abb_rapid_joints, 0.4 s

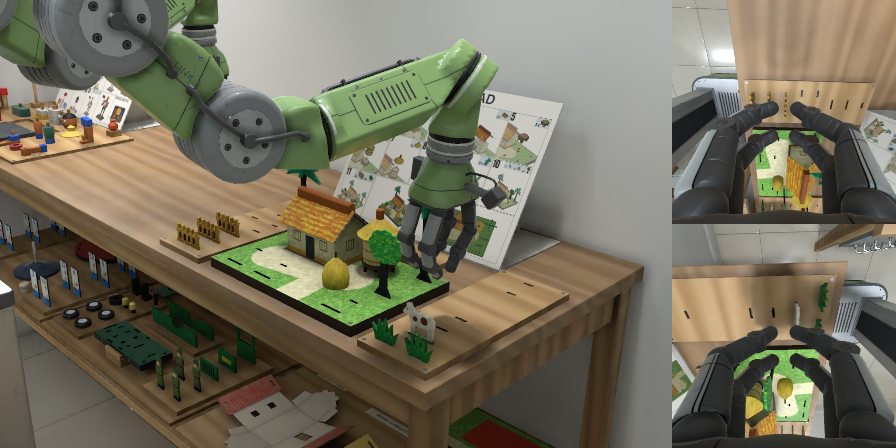R joints 12 -16 48 69 52 -128 -145, 452 -252 110, 0 11 -99, -100 0 0, 12, tips 19 -14 147, 18 14 146, -18 14 147, -18 -14 146. L joints 15 -14 58 67 122 146 -73, 465 301 190, 0 0 -100, 100 1 0, 12, tips 18 14 147, 18 -14 147, -18 -14 147, -18 14 147. Torso joints 844. Base. Camera -317 -874 535, 64 68 -35, 73 -69 0
T_ROB_R: MoveAbsJ [12.2,-16.0,48.5,68.8,51.9,-128.1,-145.3], vmax, fine, tool0;
T_ROB_R: g_MoveTo 12.3;
T_ROB_R: Set_thumb [18.5,-14.0,146.5];
T_ROB_R: Set_index [18.4,14.3,146.5];
T_ROB_R: Set_middle [-18.4,14.1,146.6];
T_ROB_R: Set_ring [-18.4,-14.1,146.3];
T_ROB_L: MoveAbsJ [15.2,-13.9,58.3,67.3,122.0,145.6,-73.0], vmax, fine, tool0;
T_ROB_L: g_MoveTo 11.8;
T_ROB_L: Set_thumb [18.5,13.9,146.5];
T_ROB_L: Set_index [18.4,-13.8,146.5];
T_ROB_L: Set_middle [-18.4,-14.2,146.5];
T_ROB_L: Set_ring [-18.4,14.0,146.8];
Set_torso [844.3];
Set_base [0.0,0.0,0.0];

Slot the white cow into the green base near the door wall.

T_ROB_R: MoveAbsJ [11.9,-13.9,47.4,67.0,51.4,-127.5,-145.5], vmax, fine, tool0;
T_ROB_R: g_MoveTo 11.9;
T_ROB_R: Set_thumb [18.5,-13.9,146.4];
T_ROB_R: Set_index [18.4,13.8,146.3];
T_ROB_R: Set_middle [-18.4,13.7,146.5];
T_ROB_R: Set_ring [-18.4,-14.0,146.3];
T_ROB_L: MoveAbsJ [14.8,-11.6,56.8,65.8,122.5,144.8,-72.1], vmax, fine, tool0;
T_ROB_L: g_MoveTo 12.1;
T_ROB_L: Set_thumb [18.5,13.5,146.1];
T_ROB_L: Set_index [18.4,-14.2,146.7];
T_ROB_L: Set_middle [-18.4,-14.3,146.5];
Set_base [-29.8,0.0,0.0];
